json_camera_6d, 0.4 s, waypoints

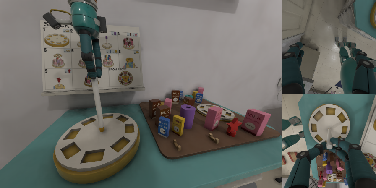R -133 -60 265, 0 95 31, -27 -29 92, 3, tips 0 -12 145, 12 11 146, -12 5 146. L -384 -22 -124, 0 95 31, 82 -18 54, 126, tips 0 75 145, 12 -74 147, -12 -74 147. Base. Head -35 18. Camera 264, 0 -95 -31
{"right": {"position": [-0.133, -0.060, 0.265], "rotation": [-0.963, 0.085, -0.258, -0.271, -0.293, 0.917], "gripper": 0.003, "thumb": [0.000, -0.012, 0.145], "index": [0.012, 0.011, 0.146], "middle": [-0.012, 0.005, 0.146]}, "left": {"position": [-0.384, -0.022, -0.124], "rotation": [-0.572, -0.256, 0.779, 0.820, -0.177, 0.544], "gripper": 0.126, "thumb": [0.000, 0.075, 0.145], "index": [0.012, -0.074, 0.147], "middle": [-0.012, -0.074, 0.147]}, "base": [0.000, 0.000, 0.000], "head": [-0.607, 0.314]}

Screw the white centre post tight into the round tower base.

{"right": {"position": [-0.136, -0.061, 0.264], "rotation": [-0.781, -0.189, 0.595, 0.624, -0.242, 0.743], "gripper": 0.000, "thumb": [0.000, 0.003, 0.138], "index": [0.012, 0.001, 0.142], "middle": [-0.012, -0.001, 0.143]}, "left": {"position": [-0.384, -0.021, -0.122], "rotation": [-0.572, -0.270, 0.775, 0.820, -0.181, 0.543], "gripper": 0.126, "thumb": [0.000, 0.075, 0.145], "index": [0.012, -0.074, 0.147], "middle": [-0.012, -0.074, 0.147]}, "base": [0.000, 0.000, 0.000], "head": [-0.605, 0.314]}
